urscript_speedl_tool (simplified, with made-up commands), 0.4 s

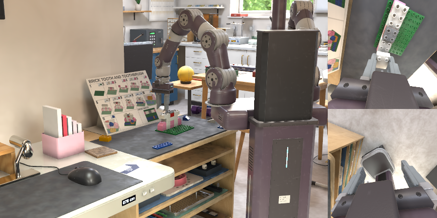R 613 463 2108, 0 100 0, 99 0 -17, 94. L -7 469 2058, -1 100 -1, 88 0 -47, 31. Base. Camera 1319, 0 23 97, 100 0 0

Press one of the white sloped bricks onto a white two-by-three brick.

right: speedl(in_tool([0.001, -0.001, 0.000, 0.00, 0.00, 0.00]), a=5)
right: rq_move(0)
left: speedl(in_tool([0.046, 0.004, 0.013, 0.01, 0.00, 0.31]), a=5)
left: rq_move(201)
set_base([0.000, 0.000, 0.000])
